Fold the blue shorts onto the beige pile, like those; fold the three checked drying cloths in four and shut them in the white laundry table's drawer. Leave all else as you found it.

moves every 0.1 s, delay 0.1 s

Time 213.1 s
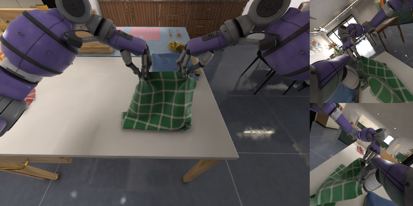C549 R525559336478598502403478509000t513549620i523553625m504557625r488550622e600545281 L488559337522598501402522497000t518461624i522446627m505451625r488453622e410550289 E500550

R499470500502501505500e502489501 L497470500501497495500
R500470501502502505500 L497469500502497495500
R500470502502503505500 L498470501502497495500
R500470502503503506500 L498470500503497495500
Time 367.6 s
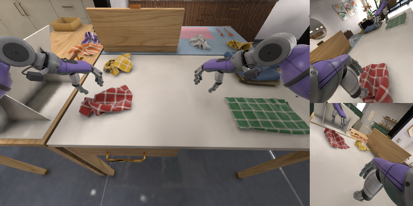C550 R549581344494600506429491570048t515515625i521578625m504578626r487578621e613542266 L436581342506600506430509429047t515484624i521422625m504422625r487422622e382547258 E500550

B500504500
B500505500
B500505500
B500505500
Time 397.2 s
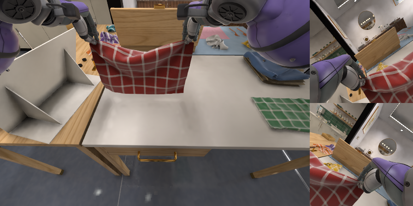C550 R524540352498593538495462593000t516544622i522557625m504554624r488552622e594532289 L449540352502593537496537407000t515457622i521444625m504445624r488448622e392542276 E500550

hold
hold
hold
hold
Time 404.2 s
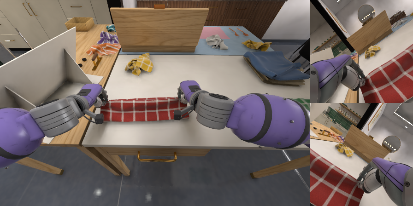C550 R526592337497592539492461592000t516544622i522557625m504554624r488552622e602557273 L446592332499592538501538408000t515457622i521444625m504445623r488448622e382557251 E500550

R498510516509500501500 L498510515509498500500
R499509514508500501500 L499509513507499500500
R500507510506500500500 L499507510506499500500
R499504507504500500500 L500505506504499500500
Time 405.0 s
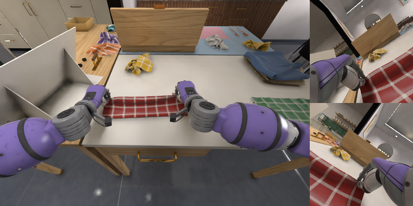C550 R525597347496585553493447585000t516544622i522557625m504554624r488552622e600563272 L446597341498585553503553415000t515457622i521444625m504445624r488448622e386564250 E500550

hold
hold
hold
L499500501
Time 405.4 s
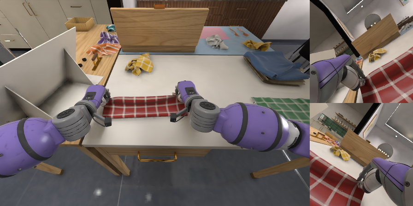C550 R525597347496585553493447585000t516544622i522557625m504554624r488552622e600563272 L446597341498585553503553415000t515457622i521444625m504445624r488448622e386564250 E500550

hold
hold
hold
hold
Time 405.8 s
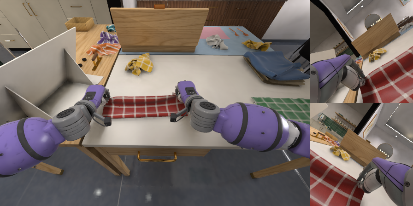C550 R525597346496585553493447585000t516544622i522557625m504554624r488552622e600563272 L445597341498585553503553415000t515457622i521444625m504445624r488448622e386564250 E500550

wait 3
R500498499 L500498498499500500500
R500495497e502494502 L500495497
R500492495499500500500 L500491495498499500500
R500490493497500500500 L500489493497499500500
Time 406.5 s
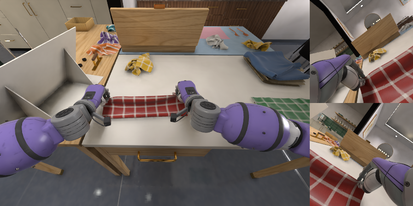C550 R525596346496585553493447585000t516544622i522557625m504554624r488552622e600562272 L445596341498585552503552415000t515457622i521444625m504445624r488448622e385563250 E500550

R500488491496500500500 L500488490496500500500
R500487488495500500500 L500489488496501500500
R501490485494500499500 L500491485494500500500
R501494484493500499500 L500494484493500500500
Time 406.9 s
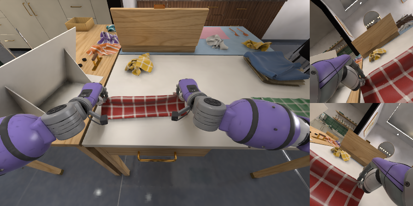C550 R525592342496587548493451587000t516544622i522557625m504554624r488552622e601559272 L445592337498588548503548413000t515457622i521444625m504445624r488448622e383560250 E500550

R500498483493500499500 L500497483493500500500
R499501483493500499500 L500500483493500500500
R500504483493500499500 L500504483493500499500e496491498
R500507485494500500500 L500507485494500500500
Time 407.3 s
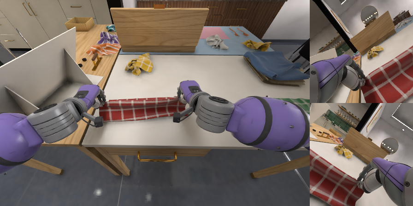C550 R526591335497592540492460591000t516544622i522557625m504554624r488552622e602557272 L445590329498592540503540408000t515457622i521444625m504445624r488448622e381557249 E500550

R500511489496500500500 L500512489496500500500
R500516493e501503497 L500516493
R500517493 L500517493
R500516491 L500516491
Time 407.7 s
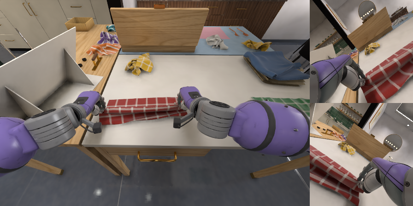C549 R526595330497594534492466594000t516544622i522557625m504554624r488552622e603558271 L445595324498594534503534406000t515457622i521444625m504445624r488448622e381556247 E500550

R500514488501500500500 L500514488501500500500
R500513486502500500500 L500512486502500500500
R500512488 L500512488502500500500
R500511492502500501500 L500512492502500500500
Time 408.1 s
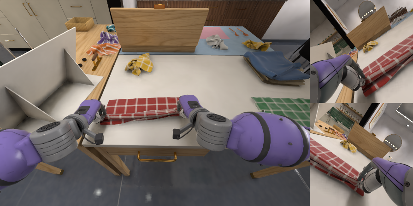C550 R526601325497593535492464593000t516544622i522557625m504554624r488552622e603561268 L445601320498594535503535407000t515457622i521444625m504445624r488448622e380557244 E500550

R500510495 L500510496
R500508497501500500500 L500508497501500500500
hold
L500502499
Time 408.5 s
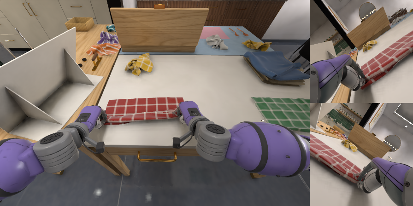C550 R526605323496593537492463592000t516544622i522557625m504554624r488552622e604564266 L445605317499593537503537407000t515457622i521444625m504445624r488448622e380558241 E500550

R500500500
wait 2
R500500502501500500500 L500500502501500500500
R500499505502500500500 L500499504502500500500
R500499507503500500500 L500499506503500500500
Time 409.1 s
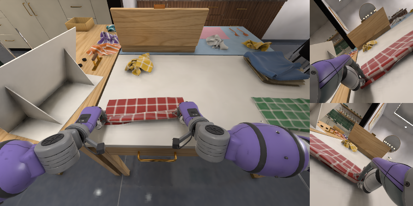C549 R526605323497592538492462592000t516544622i522557625m504554624r488552622e603564266 L445605318498592538503538408000t515457622i521444625m504445624r488448622e380559241 E500550

R500499509504500500500 L500499508503500500500
R500499512505500501500 L500499511504500500500
R500498513505500501500 L500498512505500500500
R501499514505500500500e499498504 L500499512506500500500
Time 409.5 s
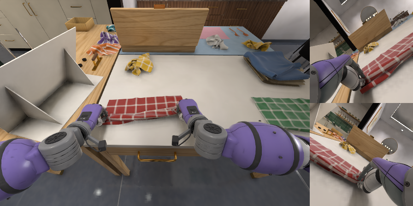C549 R526605328496590544493456590000t516544622i522557625m504554624r488552622e603565266 L445605322498590543503543410000t515457622i521444625m504445624r488448622e381560242 E500550

R500500514505500500500 L500499512506500500500
R500500515505500501500 L500500513505500501500
R500500514504500501500 L500500514504500501500
R500500514504500500500 L500501514504500500500e504504506
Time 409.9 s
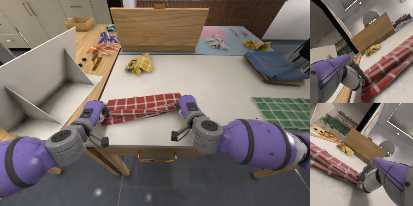C549 R526604334495587550493450586000t516544622i522557625m504554624r488552622e602565267 L445604327498587550503550413000t515457622i521444625m504445624r488448622e382563243 E500550

R500501514504500500500 L500501513504499500500
R500501515504500500500 L500501513504499500500
R501502515504500501500 L500501513504499500500
R500501513503500501500 L500501511503499500500
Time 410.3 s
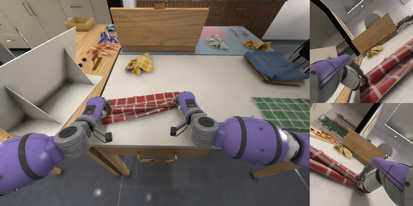C550 R526605341495583555493445583000t516544622i522557625m504554624r488552622e600566268 L445604333497584555504555416000t515457622i521444625m504445624r488448622e385566245 E500550

R500501510503500500500 L500501510503500500500
R500501508 L500501508502500500500
R500501506 L500501506
L500500503501500500500
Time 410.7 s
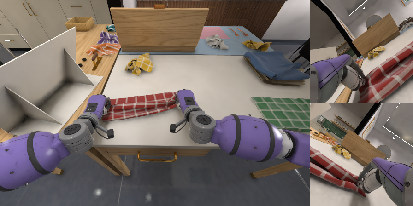C550 R526605344495582557493443582000t516544622i522557625m504554624r488552622e600566269 L445605337497582557504557418000t515457622i521444625m504445624r488448622e386567246 E500550

hold
R500500500 L500501499
hold
L500500500
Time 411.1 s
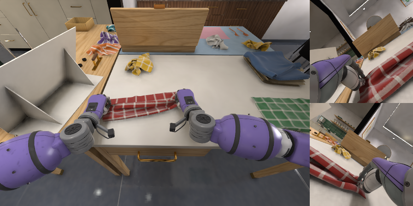C549 R526605345495582557493443582000t516544622i522557625m504554624r488552622e599567269 L445605337497582558504558418000t515457622i521444625m504445624r488448622e386568246 E500550

R501497500 L500496502499500500500
R501492500499500500500 L501492503498501500500
R502486501498501500500e503490505 L502487505498502500500
R502483501497501500500 L502482508497503500500
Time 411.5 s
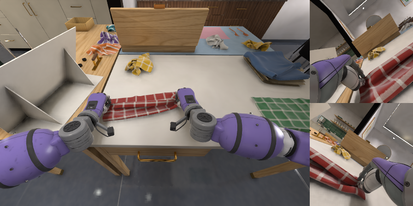C550 R526603345495582556493443582000t516544622i522557625m504554624r488552622e600566269 L446603338497583556503556417000t515457622i521444625m504445624r488448622e386567247 E500550

R502479502496501500500 L501478510496504500500
R502476503496501500500 L501475511496504500500
R502474503496501500500 L502474511496504500500e496483512
R502474504496501499500 L502474511496504500500
